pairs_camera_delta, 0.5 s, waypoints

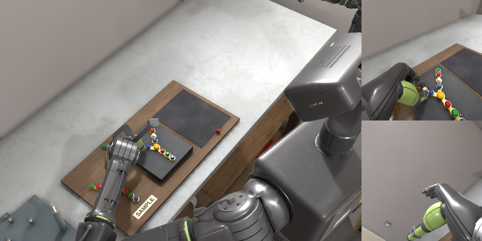R 263 -332 1043, -92 27 -29, -39 -76 52, 96, tips 15 -12 123, 21 106 124, 4 106 125, -13 107 122, -28 104 102. L -119 71 1278, 37 35 86, 59 63 -50, 2, tips 15 -34 124, 16 -58 125, 6 -44 65, -10 -43 58, -22 -41 52. Camera 1093, 0 -63 -78

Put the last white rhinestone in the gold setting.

R: position x=+0 y=+0 z=+0 | L: position x=+0 y=+3 z=+3 rotation rx=+0.1 ry=+0.0 rz=+0.0 grip=-1 thumb thumb_x=+1 thumb_y=-6 thumb_z=-2 index index_x=+1 index_y=+5 index_z=-2 middle middle_x=+0 middle_y=+0 middle_z=+0 ring ring_x=+0 ring_y=+0 ring_z=+0 little little_x=+0 little_y=+0 little_z=+0
